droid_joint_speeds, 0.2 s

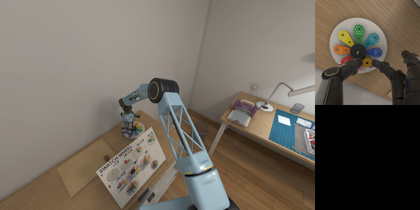R joints -6 62 24 74 -28 50 -121, 825 284 890, 0 1 -100, -93 38 1, 24, tips 0 -25 175, 30 96 176, 0 22 177, -30 95 176. Torso joints 593. Base. Camera 25 187 1756, 77 -15 -63, -19 -98 0

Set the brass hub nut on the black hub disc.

[0.09, 0.11, 0.01, -0.20, -0.02, 0.08, -0.20, 0.94, 0.000, 0.000, 0.000, 0.000, 0.000, 0.000, 0.000, 0.000, 0.000, 0.000, 0.000, 0.000, 0.000, 0.000, 0.000, 0.00]
